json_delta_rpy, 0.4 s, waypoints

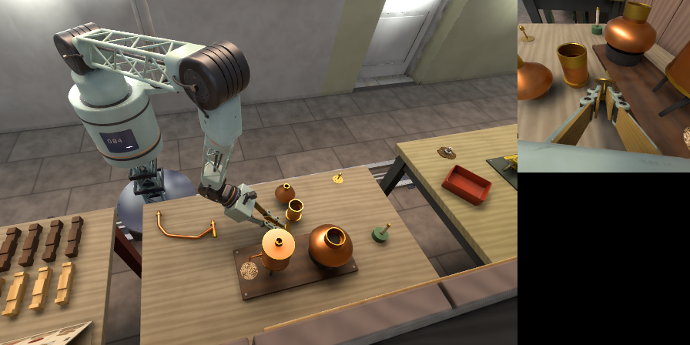R 593 594 30, 35 71 -61, 90 -44 0, 13. Base. Camera 1067 343 1027, -60 19 -78, 24 97 5

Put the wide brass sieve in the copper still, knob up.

{"arm": {"position": {"x": -4.2, "y": 0.1, "z": 8.0}, "rotation": {"roll": -0.5, "pitch": -0.1, "yaw": 0.4}, "grip": 0.06}, "base": {"forward": 0.0, "left": 0.1, "turn_left": 0.0}}
